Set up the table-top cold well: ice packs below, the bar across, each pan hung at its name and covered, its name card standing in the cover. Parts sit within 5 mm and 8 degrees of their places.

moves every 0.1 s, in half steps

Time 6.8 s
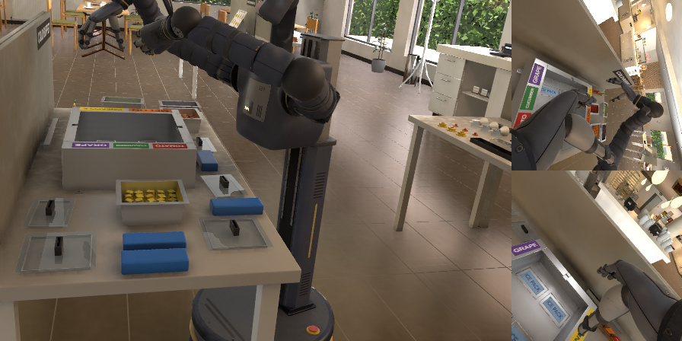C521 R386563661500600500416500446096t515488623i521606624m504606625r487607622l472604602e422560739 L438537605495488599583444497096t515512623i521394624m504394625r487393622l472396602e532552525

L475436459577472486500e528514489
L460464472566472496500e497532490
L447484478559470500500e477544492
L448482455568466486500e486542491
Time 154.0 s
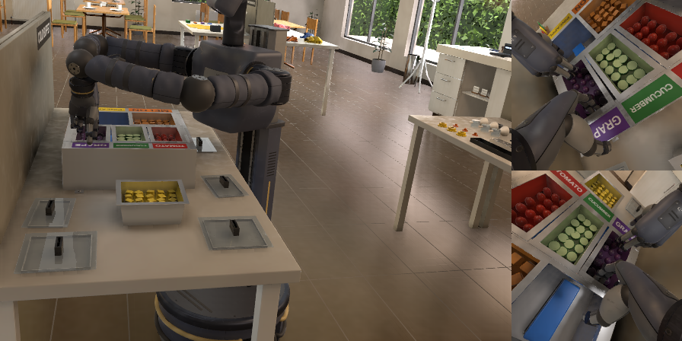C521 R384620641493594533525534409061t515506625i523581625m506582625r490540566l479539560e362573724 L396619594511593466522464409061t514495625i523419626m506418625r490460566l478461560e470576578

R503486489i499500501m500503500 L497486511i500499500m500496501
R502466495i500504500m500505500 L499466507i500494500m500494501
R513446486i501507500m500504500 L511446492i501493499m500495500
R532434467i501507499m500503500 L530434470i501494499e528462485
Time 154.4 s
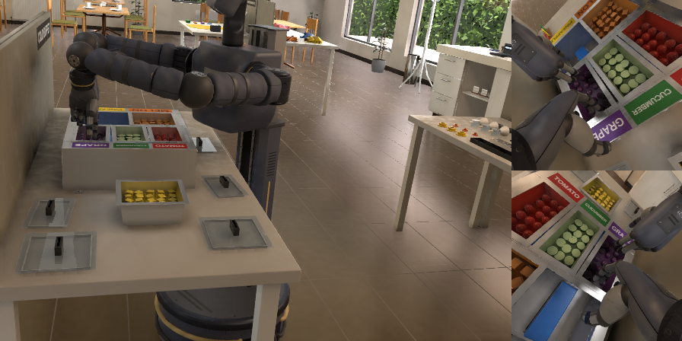C521 R385613639493594534525534409064t515506625i523583626m506586625r490540566l479539560e362570721 L397613595511593465522464410066t514495625i523415626m506413626r490460566l478461560e469573578

R557446437m500502500e515464422 L555446441
R580474412501500502500e524468396 L579474414m500499500
R590498397e533476384 L590500401500500500500
R592512396503500501500 L591512399498498501500
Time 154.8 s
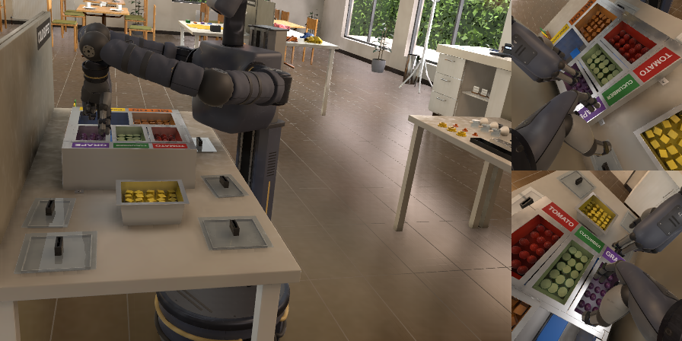C521 R400606622493594534525535410067t515505625i524588625m506588625r490540566l479539560e367564700 L411606578510593465522464410068t515495625i524412625m507412625r490460566l478461560e484570569

R589516400501500502500 L588516402
R588520402499500503500 L587518405
R590522401e572500393 L589522404500500500500e582514474
R590526401501500502500e581502397 L589526404e580510484
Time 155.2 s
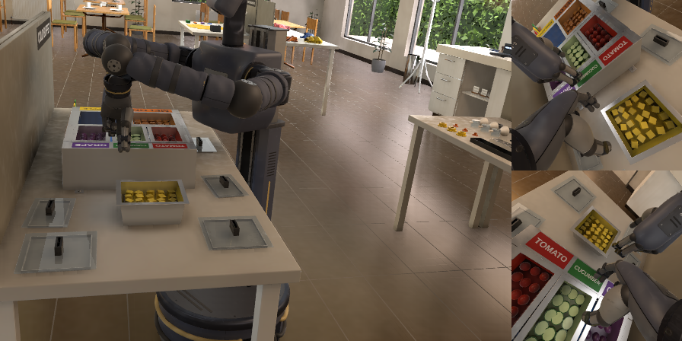C521 R419610601492593535524536410067t515505625i524588625m506588625r490540566l479539560e380564675 L430610557510593465523463410068t515495625i524412625m507412625r490460566l478461560e502573562

R588530402e589510404 L587530405498500501500
R585536404e597522409 L585536409
R574544417498500501500e592526426 L572544423
R556552436 L555550441
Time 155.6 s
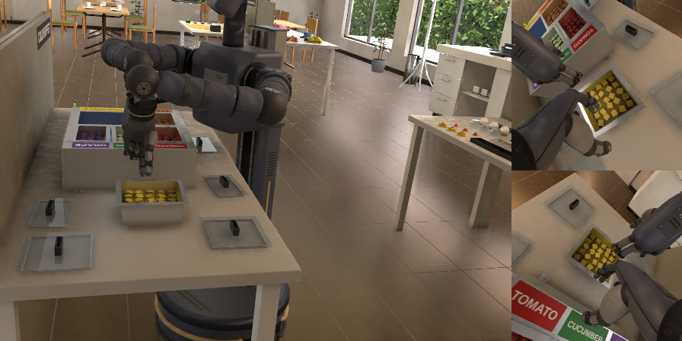C521 R437618580491593537524538411067t515505625i524588625m506588625r490540566l479539560e400567656 L448618538509593464524463410068t515495625i524412625m507412625r490460566l478461560e517577560

R534550461498500501500 L533548464
R510542485 L513540486
R499526498 L500524500
R496512502 L497510504
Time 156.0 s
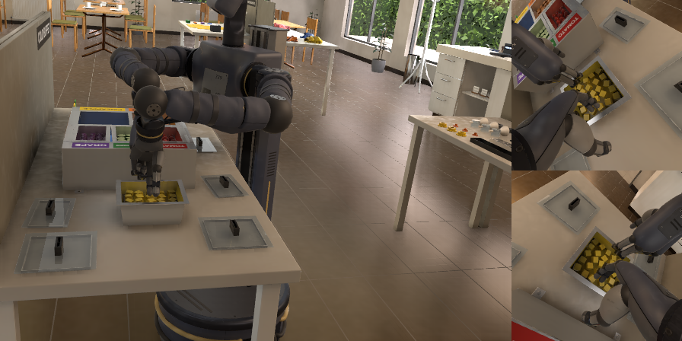C521 R441627575490593536524538411067t515505625i524588625m506588625r490540566l479539560e406572652 L452627533510593464523463410068t515495625i524412625m507412625r490460566l478461560e520580560

hold
hold
R500500500i500499500m500499500 L500500500i500502500m500501500
R498506501t500502500i500498500 L499506503498500501500t501498500
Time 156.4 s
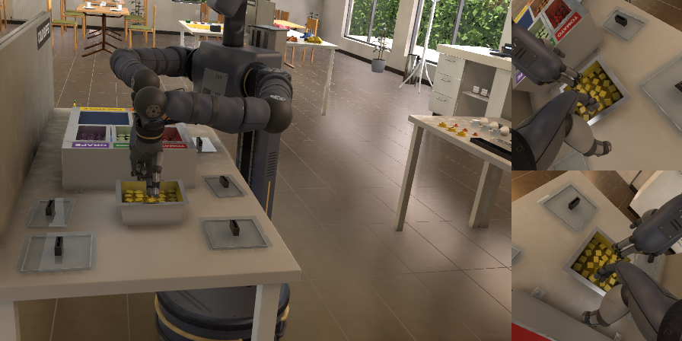C521 R441627575490593536524537410067t515505625i524588625m506588625r490540566l479539560e406573652 L452627533510593464524463410068t515495625i524412625m507412625r490460566l478461560e520580560

R498514501t500511500i500494500m500495499r500500498l500500498 L497514504t501490500i500506500m500505499r500500498l501500498
R498524501t500501500i500498500m500499500r500500499l501500500 L497524504t500499500i500501500m500501500r499500500l501500500
R500530500t500510499i500494500m500494499r500500499l500500499 L499530503t500490499i499507500m500506499r500500499l500500499
R500528500t500498499i500501500m500499500r500500501l500500501 L501528502t500501499i500499500m500501500r500500501l500500501
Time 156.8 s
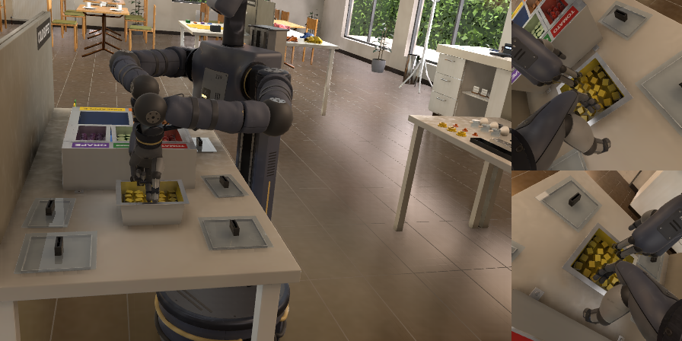C521 R441632575490593536524537410057t515511625i524583625m506585625r490540565l479539559e406575652 L452632534509593463524462410059t515489625i524417625m507415625r490460565l479461559e520582560

R500518500t500498500i500501500 L500518500t500501500i500499500
R500508500 L500510500
hold
hold
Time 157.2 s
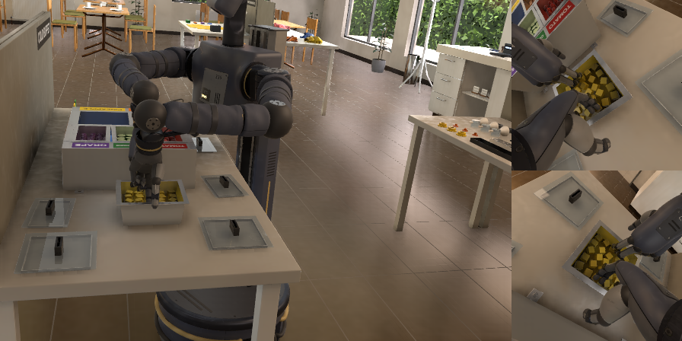C521 R441635575490593536524537410059t515509624i524584625m506584625r490540566l479539560e406577652 L452635534509593463524462410060t515490624i524416625m507416625r490460566l479461560e520584560

R501500502
hold
R499500503 L502498499
R497500511 L503498489
R493500520 L506498481
R491500525 L506500477
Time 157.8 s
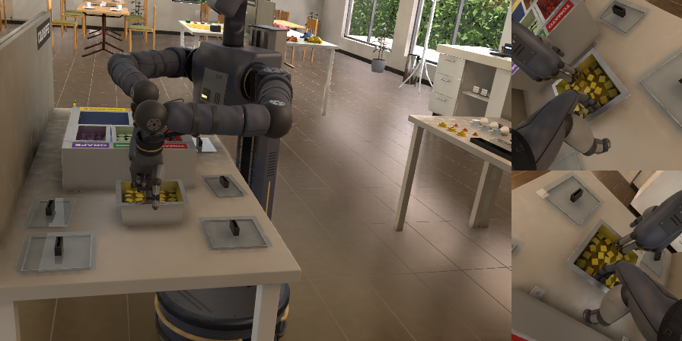C521 R440635577490593536524537410061t515509624i524585625m507585625r490540566l479539560e403577653 L453634532509593464524462410060t515490624i524415625m507416625r490460566l479461560e520584560

R492500527 L506500477
R494502526 L506500477
R494504522i500490501m500490501 L506502478497498499500i500507501m499507501
R495502516i499485501m499486501 L507500483i499511501m499511501
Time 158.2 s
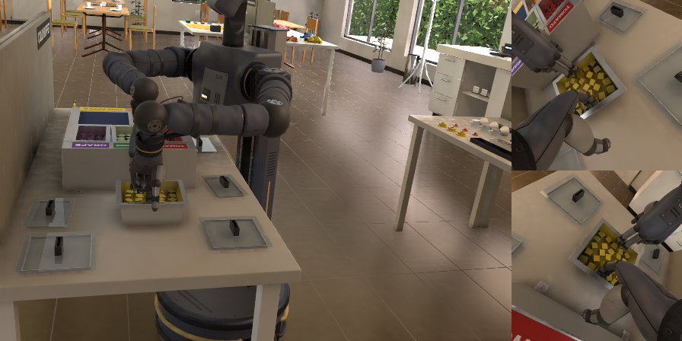C521 R440634580491594534524535409072t515509625i524596624m507596625r490540566l479539560e399576656 L453634529509593465523464410070t515491624i524406625m507405625r490460566l479461560e518583560

R496494514i499482501m499482500 L508494485i499515501m499514500
R495478512i499479501m499480500 L506476486i499518501m499518500
R495458512i499477501m500477499 L506456486i499520500m499520499
R496440514i499475500m500475498 L507436487i499522500m499523498e499468498
